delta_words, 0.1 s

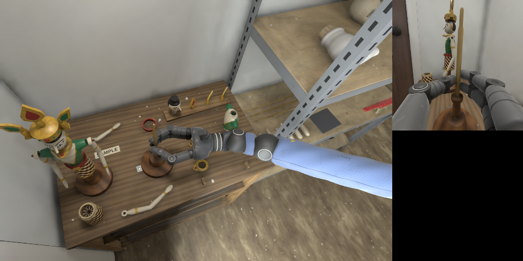R -68 654 309, -99 0 -11, -11 1 99, 3, tips 0 -13 176, 15 12 177, -15 13 177. Base. Camera 801, 8 87 49, 100 -9 0

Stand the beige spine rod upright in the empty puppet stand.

R right 2 open 4t500497500i500503500m500503500 B500500500
